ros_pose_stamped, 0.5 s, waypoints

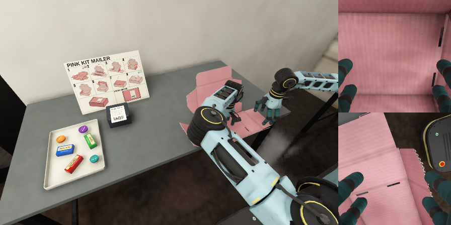R 450 -161 109, 1 1 -100, -95 31 -1, 74, tips 19 -46 131, 19 44 132, -19 45 132, -19 -45 132. L 513 39 66, 0 0 -100, -1 100 0, 102, tips 19 59 131, 19 -59 131, -19 -59 131, -19 59 131. Base. Camera 105 499 701, 65 -27 -70, -39 -92 0
right_pose: {position: {x: 0.4502, y: -0.1611, z: 0.1089}, orientation: {x: -0.589, y: 0.808, z: -0.001, w: 0.006}}
right_gripper: {position: 0.0738}
right_thumb: {thumb_x: 0.0186, thumb_y: -0.0456, thumb_z: 0.1313}
right_index: {index_x: 0.0186, index_y: 0.0444, index_z: 0.1315}
right_middle: {middle_x: -0.0186, middle_y: 0.0447, middle_z: 0.1316}
right_ring: {ring_x: -0.0186, ring_y: -0.0450, ring_z: 0.1316}
left_pose: {position: {x: 0.5125, y: 0.0391, z: 0.0661}, orientation: {x: 0.003, y: -1.000, z: -0.001, w: 0.001}}
left_gripper: {position: 0.1020}
left_thumb: {thumb_x: 0.0186, thumb_y: 0.0591, thumb_z: 0.1314}
left_index: {index_x: 0.0186, index_y: -0.0591, index_z: 0.1312}
left_middle: {middle_x: -0.0186, middle_y: -0.0586, middle_z: 0.1310}
left_ring: {ring_x: -0.0186, ring_y: 0.0590, ring_z: 0.1312}
base: {forward: 0.0000, left: 0.0000, turn_left: 0.000}

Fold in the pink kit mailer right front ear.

right_pose: {position: {x: 0.4288, y: -0.1915, z: 0.0351}, orientation: {x: -0.709, y: 0.705, z: 0.000, w: -0.001}}
right_gripper: {position: 0.0753}
right_thumb: {thumb_x: 0.0186, thumb_y: -0.0461, thumb_z: 0.1313}
right_index: {index_x: 0.0186, index_y: 0.0455, index_z: 0.1314}
right_middle: {middle_x: -0.0186, middle_y: 0.0459, middle_z: 0.1315}
right_ring: {ring_x: -0.0186, ring_y: -0.0461, ring_z: 0.1315}
left_pose: {position: {x: 0.5125, y: 0.0393, z: 0.0068}, orientation: {x: 0.003, y: -1.000, z: 0.008, w: 0.002}}
left_gripper: {position: 0.1017}
left_middle: {middle_x: -0.0186, middle_y: -0.0587, middle_z: 0.1311}
base: {forward: 0.0002, left: -0.0001, turn_left: 0.000}
